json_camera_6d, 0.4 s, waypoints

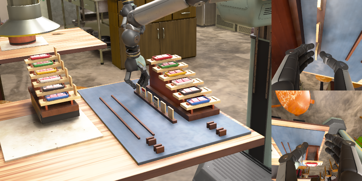R -8 -298 1878, 20 97 14, 80 -24 54, 47, tips 0 -33 145, 23 31 147, 0 32 147, -23 32 146. L 9 -27 1639, 13 83 55, -91 32 -27, 14, tips 0 17 145, 23 -16 147, 0 -15 146, -23 -16 147. Base. Camera 616, -5 -93 -35
{"right": {"position": [-0.008, -0.298, 1.878], "rotation": [-0.560, -0.004, 0.829, 0.804, -0.245, 0.542], "gripper": 0.047, "thumb": [0.000, -0.033, 0.145], "index": [0.023, 0.031, 0.147], "middle": [0.000, 0.032, 0.147], "ring": [-0.023, 0.032, 0.146]}, "left": {"position": [0.009, -0.027, 1.639], "rotation": [0.400, 0.463, -0.791, -0.908, 0.320, -0.271], "gripper": 0.014, "thumb": [0.000, 0.017, 0.145], "index": [0.023, -0.016, 0.147], "middle": [0.000, -0.015, 0.146], "ring": [-0.023, -0.016, 0.147]}, "base": [0.000, 0.000, 0.000]}

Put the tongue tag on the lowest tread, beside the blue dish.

{"right": {"position": [-0.008, -0.298, 1.878], "rotation": [-0.560, -0.004, 0.829, 0.804, -0.245, 0.542], "gripper": 0.047, "thumb": [0.000, -0.034, 0.145], "index": [0.023, 0.032, 0.147], "middle": [0.000, 0.031, 0.147], "ring": [-0.023, 0.032, 0.146]}, "left": {"position": [0.010, -0.023, 1.641], "rotation": [0.398, 0.465, -0.791, -0.910, 0.310, -0.276], "gripper": 0.015, "thumb": [0.000, 0.017, 0.144], "index": [0.023, -0.015, 0.146], "middle": [0.000, -0.015, 0.146], "ring": [-0.023, -0.015, 0.146]}, "base": [0.001, 0.000, 0.000]}
